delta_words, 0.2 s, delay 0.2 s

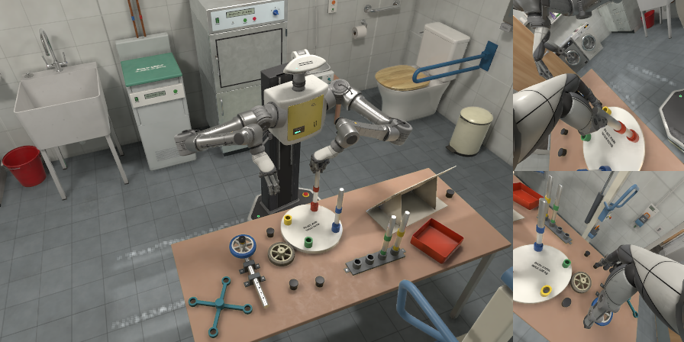R 15 1159 1241, 0 100 0, 50 0 -87, 104, tips 9 -10 133, 25 112 135, 7 113 135, -11 113 131. L 247 1203 1361, -5 100 -1, 98 5 18, 6, tips 16 -36 134, 17 -68 135, 7 -49 68, -11 -47 60. Base. Camera 2207, -2 66 75, 100 3 0

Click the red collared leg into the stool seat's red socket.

R right 0 tipaway 0 L left 1 down 11 close 6t505462482i506536482m500500500r500500500
